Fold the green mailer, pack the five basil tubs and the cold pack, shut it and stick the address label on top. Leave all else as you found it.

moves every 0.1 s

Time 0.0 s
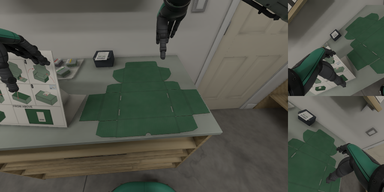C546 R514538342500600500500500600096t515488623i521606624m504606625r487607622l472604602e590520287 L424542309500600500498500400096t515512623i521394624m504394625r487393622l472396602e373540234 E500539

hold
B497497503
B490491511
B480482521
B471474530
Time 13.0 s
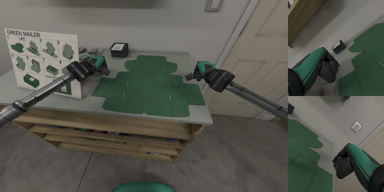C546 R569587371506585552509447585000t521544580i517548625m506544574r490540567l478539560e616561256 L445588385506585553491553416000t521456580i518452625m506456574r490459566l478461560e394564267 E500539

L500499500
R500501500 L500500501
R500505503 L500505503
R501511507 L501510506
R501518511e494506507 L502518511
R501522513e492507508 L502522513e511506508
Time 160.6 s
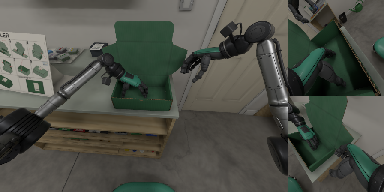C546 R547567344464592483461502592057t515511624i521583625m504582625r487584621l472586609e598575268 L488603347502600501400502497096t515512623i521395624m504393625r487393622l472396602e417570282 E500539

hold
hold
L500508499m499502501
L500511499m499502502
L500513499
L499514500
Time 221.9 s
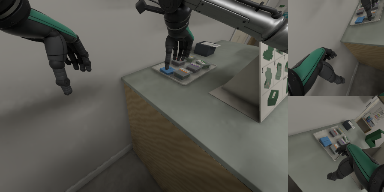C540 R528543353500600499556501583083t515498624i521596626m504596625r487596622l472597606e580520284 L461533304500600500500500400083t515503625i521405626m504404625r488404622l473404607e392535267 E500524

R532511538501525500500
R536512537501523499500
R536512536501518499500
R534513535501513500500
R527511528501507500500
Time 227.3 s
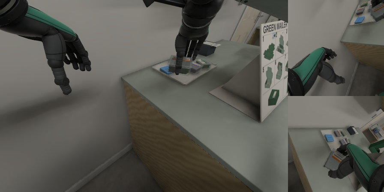C540 R530538330500600501527499596067t515506625i521588625m504588625r488588622l472585609e596518275 L461533304500600500500500400083t515503625i521405626m504404625r488404622l473404607e392534266 E500524

R523488442498483501500e542504467
R522489445498484500500e537503466
R520491450499485500500
R515492461499488500500
R510496473498492500500
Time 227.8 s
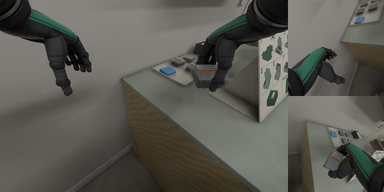C540 R540534306500600501503499600067t515506625i521588625m504588625r488588622l472585609e614521259 L461534304500600500500500400083t515503625i521405626m504404625r488404622l473404607e392534267 E500524

R505498486
hold
hold
R500499500t498514499m500496500
hold
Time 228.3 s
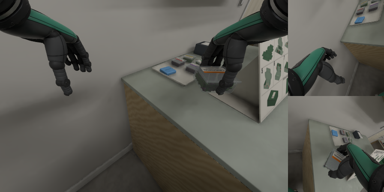C540 R541533304500600500501500600067t515506625i521588625m504588625r488588622l472585609e615521256 L461534304500600500500500400083t515503625i521405626m504404625r488404622l473404607e392534266 E500524

hold
hold
R500499499
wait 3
Rt500514499r499498500 B500500497
B500500489
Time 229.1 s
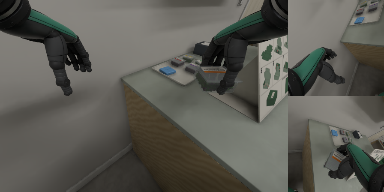C540 R541533304500600500501500600067t514506624i521588625m504588625r487588622l472585609e615521257 L461534304500600500500500400083t515503625i521405626m504404625r488404622l473404607e392534266 E500524

B499501476
B499502464
B498502452
B498502442
B498502434
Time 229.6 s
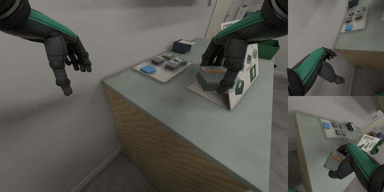C540 R541533304500600500501500600067t515506624i521588625m504588625r487588622l472585609e614521259 L461534304500600500500500400083t515503625i521405626m504404625r488404622l473404607e390534264 E500524

B498503427
B497503423
B497503420
B498502421
B498503423
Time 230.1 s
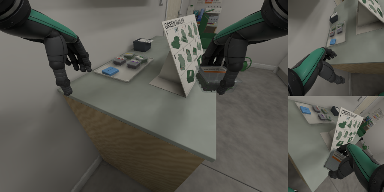C540 R541533304500600500501500600067t515506624i521588625m504588625r487588622l472585609e614521260 L461533304500600500500500400083t515503625i521405626m504404625r488404622l473404607e390534264 E500524

Rt501514500l500499500 B498503427
B498502433
B498502442
B498502453
B499501464
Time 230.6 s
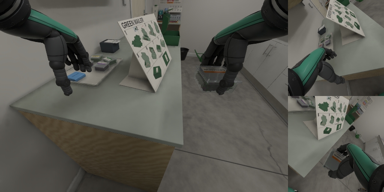C540 R541533304500600500501500600067t515506624i521588625m504588625r487588622l472585609e614521258 L461533304500600500500500400083t515503625i521405626m504404625r488404622l473404607e391534265 E500524

B500500476
B500501488
B501505490
B505511479
R498499500 B509520462
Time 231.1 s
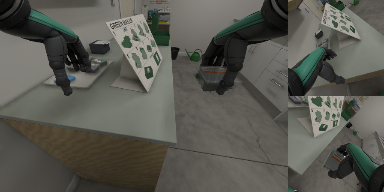C540 R541533304500600500501500600066t515506624i521588625m504588625r487588622l472585609e615521258 L461533304500600500500500400083t515503625i521405626m504404625r488404622l473404607e392534265 E500524

B512527448
B515532437
B517533432
B517533432
Rt499514499r501498500 B515531438
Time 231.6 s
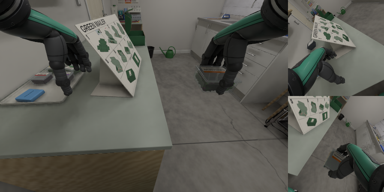C540 R541533304500600500501500600066t515506624i521588625m504588625r487588622l472585609e616521258 L461534304500600500500500400083t515503625i521405626m504404625r488404622l473404607e392534263 E500524

B512526448
B508519462
B505511479
hold
hold
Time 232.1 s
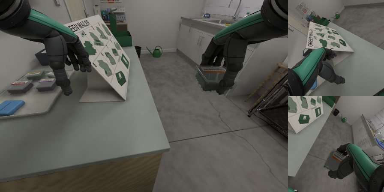C540 R541533304500600500501500600066t515506624i521588625m504588625r487588622l472585609e615521256 L461534304500600500500500400083t515503625i521405626m504404625r488404622l473404607e392534266 E500524

hold
hold
hold
hold
hold
L499499500
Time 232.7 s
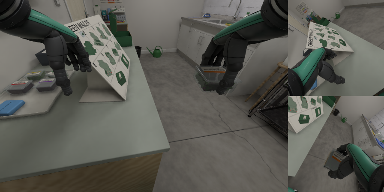C540 R541533304500600500501500600066t515506624i521588625m504588625r487588622l472585609e615521256 L461534304500600500500500400083t515503625i521405626m504404625r488404622l473404607e392534266 E500524

L491499502500496500500e494495493
L481498505500492500500e487490485
L466496508500486500500e480484474
L454495511500481501500e477481467
L446494513500478500500e479484466
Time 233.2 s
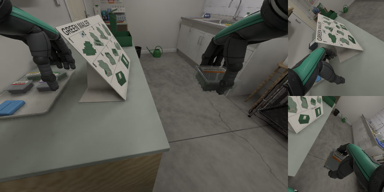C540 R541533304500600500501500600066t515506624i521588625m504588625r487588622l472585609e615521256 L448533308500600500519500402083t515503625i521405626m504404625r488404622l473404607e384528257 E500524

L443494515501477500500e485492473
L442494515500476501500e490499482
L443494516500476501500e494500488
L446496518500476501500
L450500522500477501500
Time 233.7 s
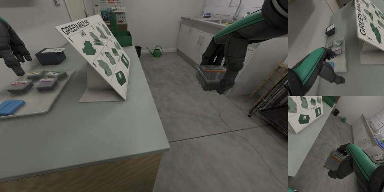C540 R541533304500600500501500600066t515506624i521588625m504588625r487588622l472585609e615521256 L418529316501600500558499418083t515503625i521405626m504404625r488404622l473404607e379526247 E500524

L459508531500478501500
L468515540501480501500
L475521547501481501500e513500523
L479524550500482501500
L480524551500482502500
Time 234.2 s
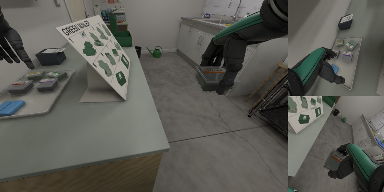C540 R541534304500600500501500600066t515506624i521588625m504588625r487588622l472585609e615521256 L401537337501600499583499445083t515503625i521405626m504404625r488404622l473404607e385527257 E500524

L481526551501483502500
L482524552501485501500
Rr499498500l502500500 L484522552501488501500
L487517548501492501500
L490513543501496501500
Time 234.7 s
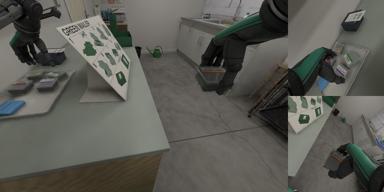C540 R541534304500600500501500600066t515506624i521588625m504588625r487588622l472585609e615521256 L391549363501600499594499467083t515503625i521405626m504404625r488404622l473404607e402527275 E500524

L492509535
L495507527
L498505519
Rl500499500
hold
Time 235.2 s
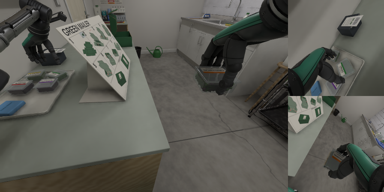C540 R541534304500600500501500600066t515506624i521588625m504588625r487588622l472585609e615521256 L387552376501600500595499469083t515503625i521405626m504404625r488404622l473404607e424522285 E500524

L501501501500500501500
hold
hold
hold
hold
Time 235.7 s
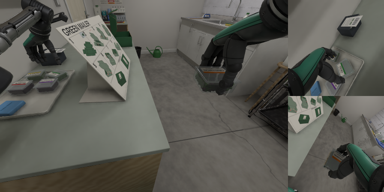C540 R541534304500600500501500600066t515506624i521588625m504588625r487588622l472585609e615521256 L387552376500600500595500468083t515503625i521405626m504404625r488404622l473404607e425522285 E500524

L500508501
L499517501
L499527501
L498532500
L499531500
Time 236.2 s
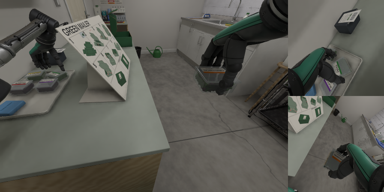C540 R541534304500600500501500600066t515506624i521588625m504588625r487588622l472585609e615521256 L387562377500600500595500468083t515503625i521405626m504404625r488404622l473404607e419528284 E500524

L499525500
L500517500
L500510499
hold
hold
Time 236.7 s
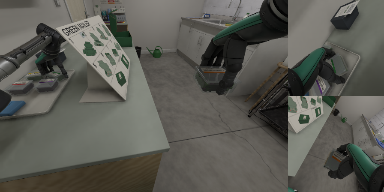C540 R541534304500600500501500600066t515506624i521588625m504588625r487588622l472585609e615521256 L387570377500600500595500468084t515503625i521405626m504404625r488404622l473404607e417533284 E500524

L500500500
Lt500498500i500501500m500503500r500502500l500503501
Lt500492500i500507500m500508500r500508500l500508502
Lt500489500i500510500m500512500r500512500l499512502
Lt500489500i500510500m500512500r500512500l499510500
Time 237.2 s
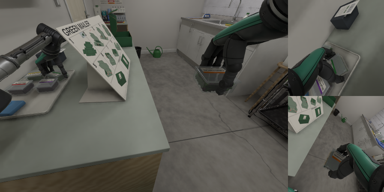C540 R541534304500600500501500600066t515506624i521588625m504588625r487588622l472585609e615521256 L387571377500600500595500468070t515496625i521411626m504411625r488411622l473414610e417533284 E500524

Lt500494500i500510500m500511500r500511500l499505499
Lt499497500i500499500m500499500r500502500l500497499
Rt498514499r501498500 Lt499490501i500499500m500498500
Lt499483500i500501500m500498499r500498500l500497500
Li500504500m500502499r500501500
